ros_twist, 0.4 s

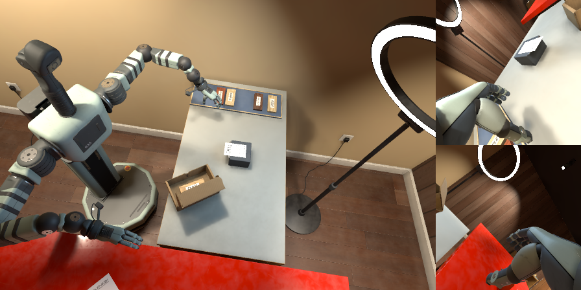R 552 -250 1160, 56 15 -81, 78 21 58, 66, tips 12 0 105, 17 79 105, 4 78 105, -10 79 102. L 410 550 985, 12 0 -99, -98 -14 -12, 74, tips 13 4 105, 18 -83 105, 3 -83 105, -11 -83 102. Base. Camera 847 -297 2179, -20 46 -86, 86 50 7

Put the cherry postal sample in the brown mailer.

right_twist: {linear: {x: 0.001, y: 0.001, z: 0.000}, angular: {x: 0.00, y: 0.00, z: 0.00}}
right_gripper: {position: 0.066}
right_thumb: {thumb_x: 0.000, thumb_y: 0.000, thumb_z: 0.000}
right_index: {index_x: 0.000, index_y: 0.000, index_z: 0.000}
right_middle: {middle_x: 0.000, middle_y: 0.000, middle_z: 0.000}
right_ring: {ring_x: 0.000, ring_y: 0.000, ring_z: 0.000}
left_twist: {linear: {x: -0.047, y: 0.262, z: -0.008}, angular: {x: 0.01, y: 0.02, z: 0.40}}
left_gripper: {position: 0.074}
left_thumb: {thumb_x: 0.000, thumb_y: 0.000, thumb_z: 0.000}
left_index: {index_x: 0.000, index_y: 0.000, index_z: 0.000}
left_middle: {middle_x: 0.000, middle_y: 0.000, middle_z: 0.000}
left_ring: {ring_x: 0.000, ring_y: 0.000, ring_z: 0.000}
cmd_vel: {linear: {x: 0.000, y: 0.000}, angular: {z: 0.000}}
